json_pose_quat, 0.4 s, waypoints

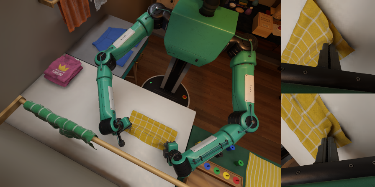R 639 -135 808, -44 31 -84, 69 -48 -54, 2. L 642 108 807, -47 -28 -84, 72 43 -54, 2. Base. Camera 871 -35 1664, -48 -14 -87, -42 90 9
{"right": {"position": [0.639, -0.135, 0.808], "rotation": [0.249, -0.851, -0.444, 0.127], "gripper": 0.002}, "left": {"position": [0.642, 0.108, 0.807], "rotation": [0.139, -0.474, -0.833, 0.247], "gripper": 0.002}, "base": [0.000, 0.000, 0.000]}

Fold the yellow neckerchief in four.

{"right": {"position": [0.645, -0.135, 0.805], "rotation": [0.253, -0.852, -0.439, 0.128], "gripper": 0.004}, "left": {"position": [0.649, 0.109, 0.804], "rotation": [0.139, -0.471, -0.834, 0.252], "gripper": 0.004}}
